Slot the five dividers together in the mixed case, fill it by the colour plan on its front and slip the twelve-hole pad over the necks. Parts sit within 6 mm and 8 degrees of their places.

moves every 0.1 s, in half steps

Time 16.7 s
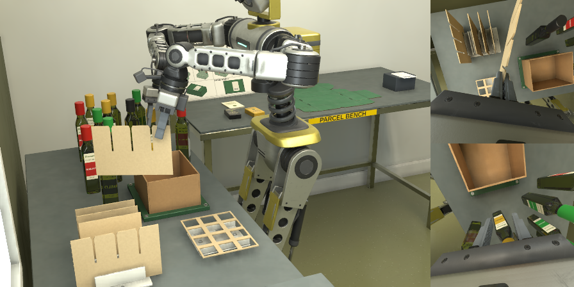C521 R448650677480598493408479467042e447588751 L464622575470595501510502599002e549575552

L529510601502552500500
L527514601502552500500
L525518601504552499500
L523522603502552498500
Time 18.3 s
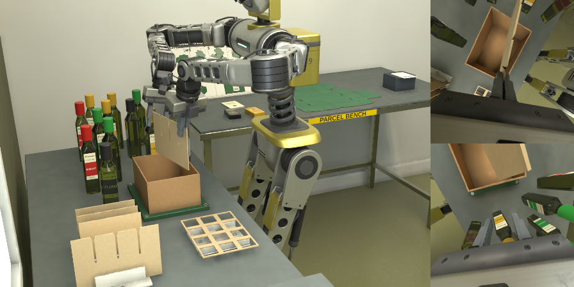C521 R448650677480598493408479467042e447588751 L474639622482595525582500557002e532577555

L496546497500506500500
L494560497500512500500
L491568495500520502500
R500500498 L489570492500524502500
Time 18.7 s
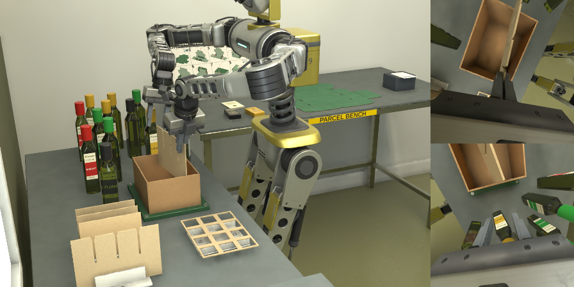C521 R448650677480598493408479467042e447588751 L472652621485595527588501547002e530583556

R503504490 L489570492497524504500
R509508481 L491570495497522504500e483524508
R518514462 L496560497499516504500e487518506
R525520443 L498548500499510504500
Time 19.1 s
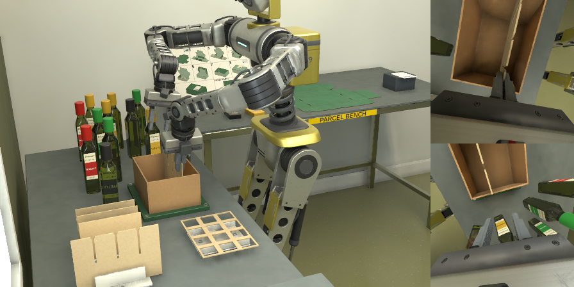C521 R451652671481598493408479467042e446589746 L471666620486595528594503534002e527588557

R530528434 L500532500
R528532431 L500518500
R521544442
R510554459 L500504500
